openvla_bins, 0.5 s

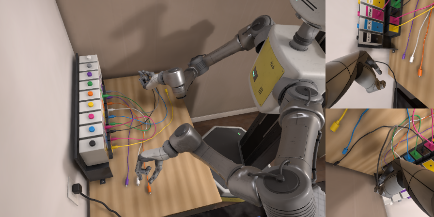R -108 -183 1124, -61 -61 51, -49 79 36, 0, tips 17 39 134, 17 62 136, 7 48 68, -12 47 60. L -64 262 793, -23 95 20, 96 25 -14, 12, tips 15 -31 134, 16 -70 136, 6 -47 80, -11 -43 71. Base. Camera 966, 4 -61 -79

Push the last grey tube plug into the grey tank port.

78 139 119 169 119 65 0 128 128 128 128 128 128 128 128 128 128 128 128 128 128 128 128 128 128 28 128 128 128 128 128 128 128 128 128 128 128 128 128 128 128
